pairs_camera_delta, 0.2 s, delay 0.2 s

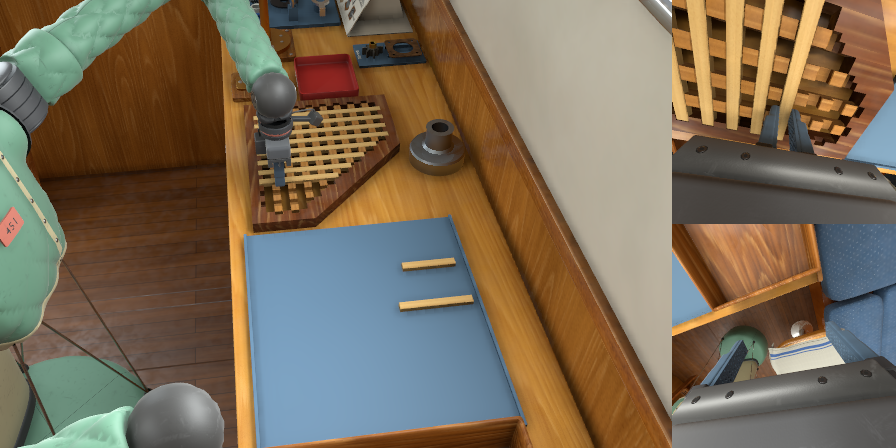R -147 339 793, 0 71 70, 2 70 -71, 110. L -121 -101 1521, 0 72 70, 14 69 -71, 15. Base. Camera 1871, 0 -71 -70

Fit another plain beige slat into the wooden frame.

L: position x=+0 y=+1 z=-1 rotation rx=+0.0 ry=-0.1 rz=+0.0 grip=+15 | base forward=+0 left=+0 turn_left=+0.0
